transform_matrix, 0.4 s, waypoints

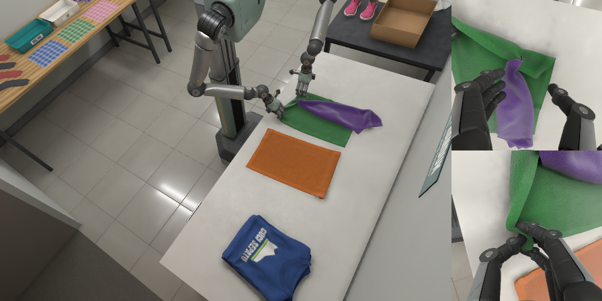R 360 -107 841, 38 24 -90, 92 0 39, 0, tips 0 -9 143, 23 -6 144, 0 9 149, -23 -7 141. L 419 78 909, 1 0 -100, -10 100 0, 73, tips 0 46 145, 23 -45 147, 0 -45 147, -23 -44 147. Base. Camera 885 -1111 2266, -40 37 -84, 82 56 -14
right matrix: -0.089 0.922 0.376 0.360 0.971 -0.004 0.239 -0.107 0.222 0.386 -0.895 0.841; gripper: 0.000; thumb: 0.000 -0.009 0.143; index: 0.023 -0.006 0.144; middle: 0.000 0.009 0.149; ring: -0.023 -0.007 0.141
left matrix: -0.995 -0.097 0.009 0.419 -0.097 0.995 -0.002 0.078 -0.008 -0.003 -1.000 0.909; gripper: 0.073; thumb: 0.000 0.046 0.145; index: 0.023 -0.045 0.147; middle: 0.000 -0.045 0.147; ring: -0.023 -0.044 0.147
base: 0.000 0.000 0.000

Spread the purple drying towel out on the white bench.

right matrix: -0.091 0.923 0.374 0.360 0.971 -0.002 0.240 -0.107 0.222 0.385 -0.896 0.841; thumb: 0.000 0.009 0.132; index: 0.023 -0.012 0.140; middle: 0.000 -0.009 0.140; ring: -0.023 -0.008 0.141
left matrix: -1.000 -0.012 0.007 0.424 -0.012 1.000 0.013 0.065 -0.007 0.013 -1.000 0.905; thumb: 0.000 0.047 0.145; ring: -0.023 -0.045 0.147
